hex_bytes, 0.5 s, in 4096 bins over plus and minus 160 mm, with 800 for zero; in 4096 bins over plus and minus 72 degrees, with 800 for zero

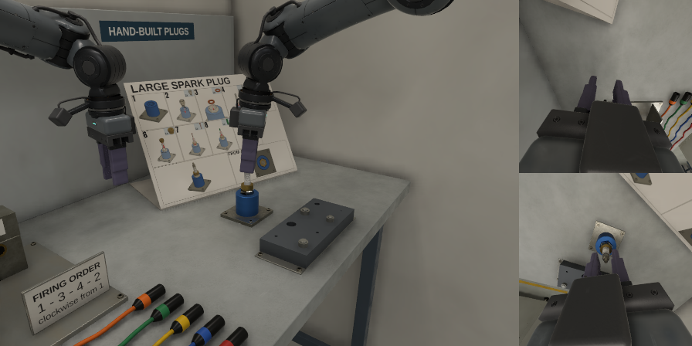R -21 267 749, -11 99 1, 7 0 100, 24. L -281 275 697, 0 100 0, 69 0 -73, 33. Base. Camera 387, 0 36 93, 100 -1 0

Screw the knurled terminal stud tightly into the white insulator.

80E8067E880176B7F8BF3800800800800800800A68800800800
